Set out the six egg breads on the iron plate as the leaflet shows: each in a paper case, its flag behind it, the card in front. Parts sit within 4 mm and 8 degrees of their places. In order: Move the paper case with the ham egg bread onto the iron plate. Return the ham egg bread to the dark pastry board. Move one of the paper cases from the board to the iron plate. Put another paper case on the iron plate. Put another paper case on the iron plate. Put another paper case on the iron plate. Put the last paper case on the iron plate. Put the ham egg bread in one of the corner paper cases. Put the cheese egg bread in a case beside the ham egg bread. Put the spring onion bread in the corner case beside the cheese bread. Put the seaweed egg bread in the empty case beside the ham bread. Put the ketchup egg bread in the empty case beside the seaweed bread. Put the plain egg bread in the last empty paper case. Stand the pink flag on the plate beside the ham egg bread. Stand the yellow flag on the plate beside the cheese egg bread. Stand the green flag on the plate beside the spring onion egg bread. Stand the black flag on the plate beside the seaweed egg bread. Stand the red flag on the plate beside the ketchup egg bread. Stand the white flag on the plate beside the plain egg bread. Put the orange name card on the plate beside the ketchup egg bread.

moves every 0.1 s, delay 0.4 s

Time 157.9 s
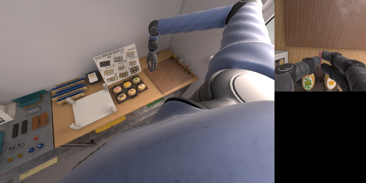C561 R531677412504600493552492415000t500489676i515510678m485511678e622553384 E469560

R449497480e453491518
R449497481e451489516
R449498480e452499515
R448497481e453503512
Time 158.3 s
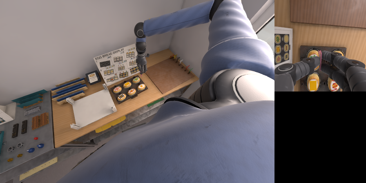C561 R508676403504600494552492415000t500489676i515510678m485511678e603550394 E469560

R448500480e452506509
R448502480e450507508
R449504480500499500500
R449504480
